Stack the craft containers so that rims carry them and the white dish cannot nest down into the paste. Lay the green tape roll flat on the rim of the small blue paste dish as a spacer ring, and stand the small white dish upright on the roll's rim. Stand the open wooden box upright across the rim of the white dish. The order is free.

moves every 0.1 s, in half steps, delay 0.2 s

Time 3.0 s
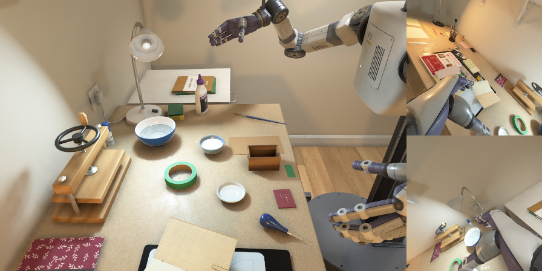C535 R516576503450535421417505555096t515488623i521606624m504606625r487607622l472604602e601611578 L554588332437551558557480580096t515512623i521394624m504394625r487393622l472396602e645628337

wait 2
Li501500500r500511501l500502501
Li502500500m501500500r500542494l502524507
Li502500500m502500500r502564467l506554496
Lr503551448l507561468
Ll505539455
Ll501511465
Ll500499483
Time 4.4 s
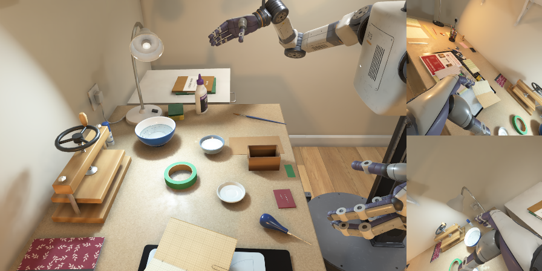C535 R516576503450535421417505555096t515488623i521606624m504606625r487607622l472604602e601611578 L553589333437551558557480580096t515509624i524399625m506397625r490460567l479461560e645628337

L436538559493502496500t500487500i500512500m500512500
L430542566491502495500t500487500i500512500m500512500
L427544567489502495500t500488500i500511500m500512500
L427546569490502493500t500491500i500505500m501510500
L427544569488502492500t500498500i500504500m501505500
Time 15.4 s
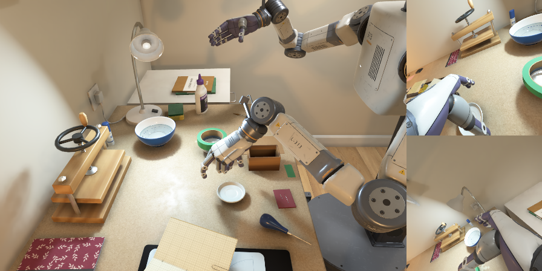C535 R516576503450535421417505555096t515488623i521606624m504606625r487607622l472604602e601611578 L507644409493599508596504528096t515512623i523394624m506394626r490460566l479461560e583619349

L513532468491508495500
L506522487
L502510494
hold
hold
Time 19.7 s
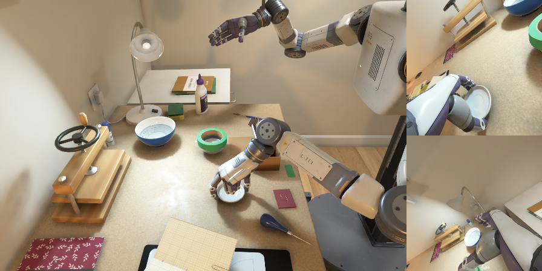C535 R516576503450535421417505555096t515488623i521606624m504606625r487607622l472604602e601611578 L512655399499600498598502520076t515496624i524405625m506405625r490460560l479460555e591617341

L497452510500510500500
L495436526500520500500
L491434545500528500500r500499499l500499498
L489442563501534498500
L486456573501538498500
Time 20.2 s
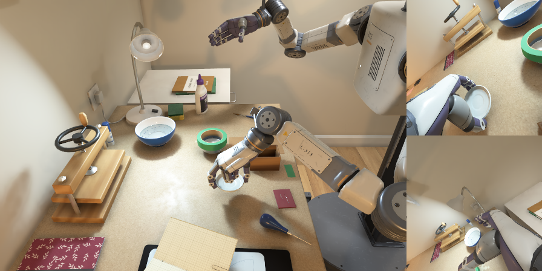C535 R516576503450535421417505555096t515488623i521606624m504606625r487607622l472604602e601611578 L511645402498600498600502510076t515496624i524405626m506405625r490459557l478459552e589614341

L483468574500538500500r499499499
L485476575500538500500
L485482575500536500500
L485486575502536501500e463492537
L485488577502538501500
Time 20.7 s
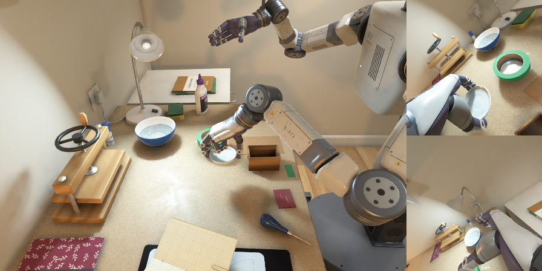C535 R516576503450535421417505555096t515488623i521606624m504606625r487607622l472604602e601611578 L508635421498600498597501477076t515496624i524405626m506405625r490458556l478458551e578613349

L484490579502538501500
L483492583500536500500
L483496584500536500500
L483500584502532501500
L486510571502524501500
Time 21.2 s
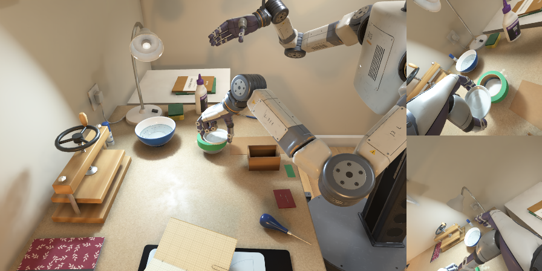C535 R516576503450535421417505555096t515488623i521606624m504606625r487607622l472604602e601611578 L503633441498600499585501447076t515496624i524405626m506405625r490458556l478458551e568611361

L491520545500516500500
L496522522500508500500
hold
hold
hold
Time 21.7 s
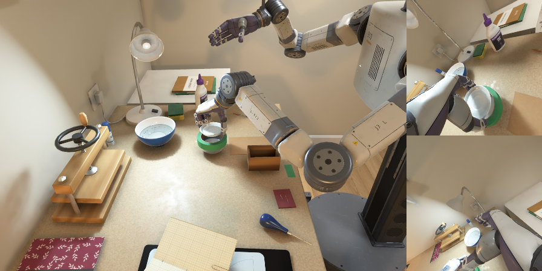C535 R516576503450535421417505555096t515488623i521606624m504606625r487607622l472604602e601611578 L501636454498600499575501434076t515496624i524405626m506405625r490458556l478458551e563612372

hold
L500502500
L499506498502500499500
L499510498
L499510498
L498510499
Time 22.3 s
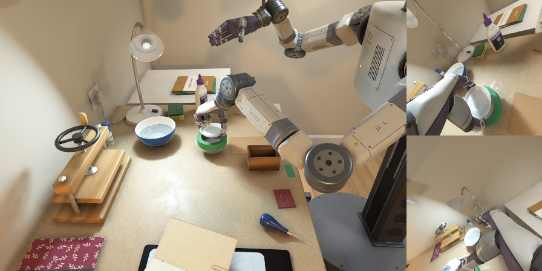C535 R516576503450535421417505555096t515488623i521606624m504606625r487607622l472604602e601611578 L501637454499600501575501434076t515496624i524405626m506405625r490458556l478458551e563613372

L498510499
L500512500501500498500
L500512500
L500508500
hold
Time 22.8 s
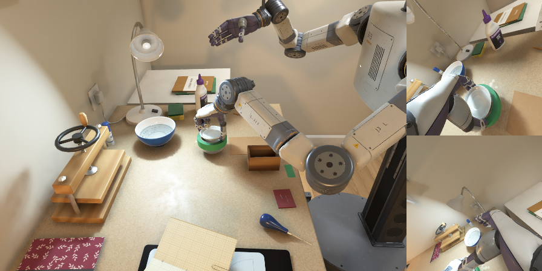C535 R516576503450535421417505555096t515488623i521606624m504606625r487607622l472604602e601611578 L500640454499600501575501434076t515496624i524405626m506405625r490458556l478458551e564614372

Lt501487501r500499500
hold
hold
L500500500
Lt501490500i500505501m500505500
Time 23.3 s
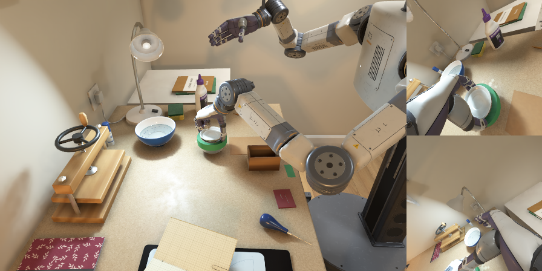C535 R516576503450535421417505555096t515488623i521606624m504606625r487607622l472604602e601611578 L500641454499600501575501434077t515496625i524405626m506405625r490457556l478458551e564614372

Lt500497500i500502500m500502500
Lt500501500i500499500m500499500
Lt500503500i500497500m500497500
Lt500505500i500496500m500495500
Lt500511499i500495500m500491500r500502503l500502504
Li500496500m500494500r500501503l500501503
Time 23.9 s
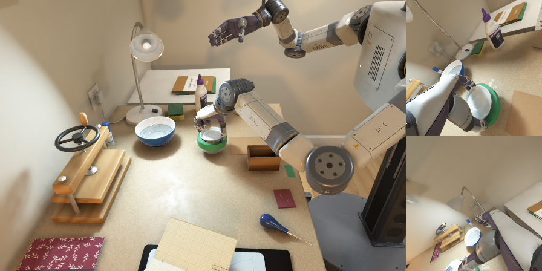C535 R516576503450535421417505555096t515488623i521606624m504606625r487607622l472604602e601611578 L500641454499600501575501434081t515499625i524403625m506403625r490457556l478458551e564614372

Lm500498500r500502507l501502506
Lr500500504l501500503
Lr500500504l500500503
Lr500500502l500500502
Lr500500502
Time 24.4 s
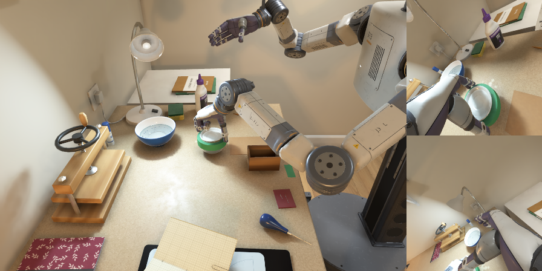C535 R516576503450535421417505555096t515488623i521606624m504606625r487607622l472604602e601611578 L500641454499600501575501434096t515509624i524397625m506397625r490459562l479460556e564614372

hold
Lr500501501l501500501
Lr500501501
hold
L500490500499502502500t500495501m500501500r500500501
L502474499t500491502i500502500m500503500r500500499
L517464492498510506500t500496501i500501500m500501500r500500501
L539466480495520511500t500494501i500502500m500503500r500500499
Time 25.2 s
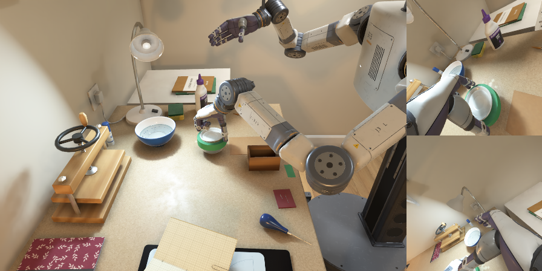C535 R516576503450535421417505555096t515488623i521606624m504606625r487607622l472604602e601611578 L500640454499600501575501433096t515509624i524397625m506397625r490460566l479460559e564614372

L556474472494528515500t500503499i500502500r500500501l500501501
L562486470494532515500t500499500
L562494470491534516500t500504499
L558498471491534516500
L556498472491534516500
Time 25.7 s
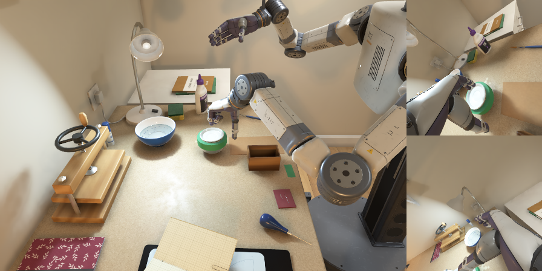C535 R516576503450535421417505555096t515488623i521606624m504606625r487607622l472604602e601611578 L511633448488599498559505419088t515503625i524401626m506401625r490460566l479461560e568612362

L555500474493534517500
L555502474493534517500
L555504474493534517500
L556504470491534516500
L559506469491534516500
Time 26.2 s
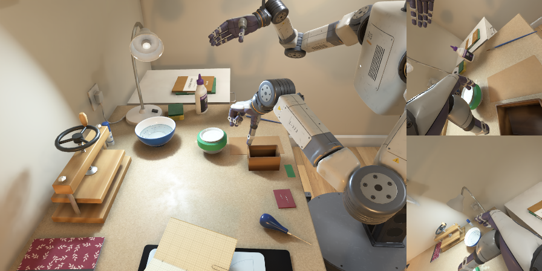C535 R516576503450535421417505555096t515488623i521606624m504606625r487607622l472604602e601611578 L525633441471596497531506405090t515506624i524401626m506401625r490460566l479461560e577610349

L559510469491534516500
L560516471494532515500
L551522473495526511500
L536526481496518507500
L520522489496510505500
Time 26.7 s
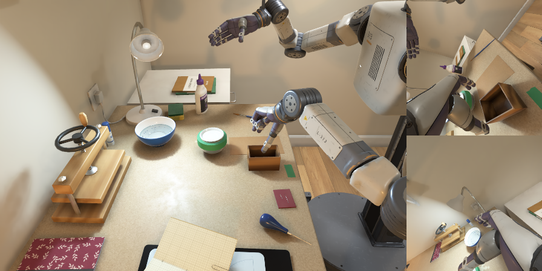C535 R516576503450535421417505555096t515488623i521606624m504606625r487607622l472604602e601611578 L540635434457590501502502400090t515506624i524401626m506401625r490460566l479461560e589606336

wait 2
L500500500
hold
L500502500
L496510501
L494520500501500498500t500494500i500504500m500505500
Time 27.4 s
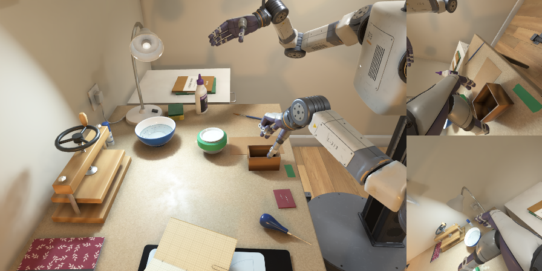C535 R516576503450535421417505555096t515488623i521606624m504606625r487607622l472604602e601611578 L543639432454589502495500400090t515506624i524401626m506401625r490460566l479461560e594605332

L492528500e500500500
L492532500t500494500i500504500m500505500e502504501
L496530499t500496500i500504500m500505500
L500524500i500504500
L500514500t500497500i500499500m500501500
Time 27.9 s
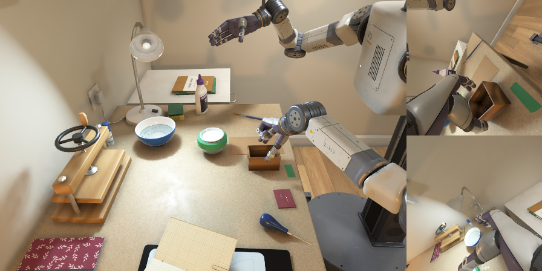C535 R516576503450535421417505555096t515488623i521606624m504606625r487607622l472604602e601611578 L542644432455589502495500400079t515500624i524405626m506406625r490460566l479461560e594605333

Lt500491500i500502500m500503500r500500498l500499499
Lt500499500m500501500r500501500l500499500
Lt500495500i500504500m500505500r500500501
Lt499496500i500504500m500505500r500500501
Li500504500
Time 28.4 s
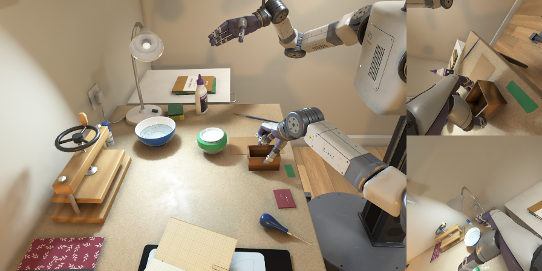C535 R516576503450535421417505555096t515488623i521606624m504606625r487607622l472604602e601611578 L542647432455589502495500400068t516493624i524409626m506410625r490460565l478461559e595607333

Lt500501500i500504500m501500500
Lt500501500i500504500
Lt500495500i500501500m500503500r500500499
Lt501484499i499504500m500507499r500500497l501500498
Lt501476498i499508500m499511499
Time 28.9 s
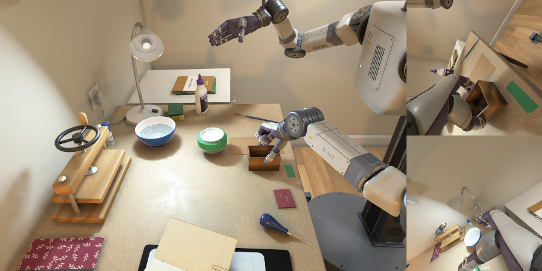C535 R516576503450535421417505555096t515488623i521606624m504606625r487607622l472604602e601611578 L542647432455589502495500400065t515493624i524414626m507413625r490460566l478460560e595607333

Lt501477497i499509499m500511498r500500497l501500497
Lt501477497i499511499m500513498r500500497
Lt501478497r500500497l501500498
Lr500500497l500500498
Lr500500497l500500498
hold
L500490500i500511500r500499497l500499498
